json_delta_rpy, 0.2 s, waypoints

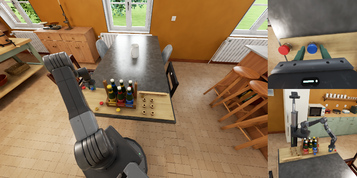R 658 -255 40, 0 0 -100, -82 -58 0, 52. Base. Head -49 48. Camera -115 -61 764, 44 -50 -74, -75 -66 0

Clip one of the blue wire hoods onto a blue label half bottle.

{"arm": {"position": {"x": -0.4, "y": -0.6, "z": -3.0}, "rotation": {"roll": -0.2, "pitch": 0.1, "yaw": 0.1}, "grip": 0.19}, "base": {"forward": 0.5, "left": 0.4, "turn_left": 0.0}, "head": {"pan": 0.1, "tilt": -0.1}}
